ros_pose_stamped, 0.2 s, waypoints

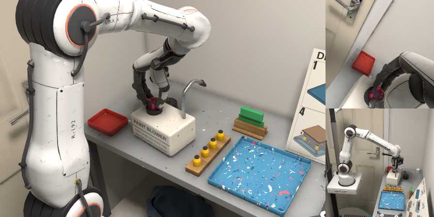R 530 128 978, 0 -1 -100, 16 99 -1, 28, tips 22 41 176, 34 90 177, 8 90 177, -14 57 89, -30 57 80. Base. Camera -210 -448 1603, 66 48 -57, 55 -83 -6
pose: {position: {x: 0.5302, y: 0.1281, z: 0.9775}, orientation: {x: -0.082, y: -0.997, z: 0.003, w: 0.000}}
gripper: {position: 0.0280}
thumb: {thumb_x: 0.0217, thumb_y: 0.0405, thumb_z: 0.1757}
index: {index_x: 0.0337, index_y: 0.0898, index_z: 0.1773}
middle: {middle_x: 0.0084, middle_y: 0.0898, middle_z: 0.1773}
ring: {ring_x: -0.0138, ring_y: 0.0572, ring_z: 0.0891}
little: {little_x: -0.0299, little_y: 0.0566, little_z: 0.0802}
base: {forward: 0.0000, left: 0.0000, turn_left: 0.000}

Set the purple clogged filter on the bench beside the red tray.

pose: {position: {x: 0.5303, y: 0.1276, z: 0.9847}, orientation: {x: -0.082, y: -0.997, z: 0.003, w: 0.000}}
gripper: {position: 0.0133}
thumb: {thumb_x: 0.0226, thumb_y: 0.0583, thumb_z: 0.1718}
index: {index_x: 0.0317, index_y: 0.0798, index_z: 0.1753}
middle: {middle_x: 0.0086, middle_y: 0.0801, middle_z: 0.1745}
ring: {ring_x: -0.0138, ring_y: 0.0572, ring_z: 0.0860}
little: {little_x: -0.0289, little_y: 0.0576, little_z: 0.0772}
base: {forward: 0.0001, left: 0.0000, turn_left: 0.000}
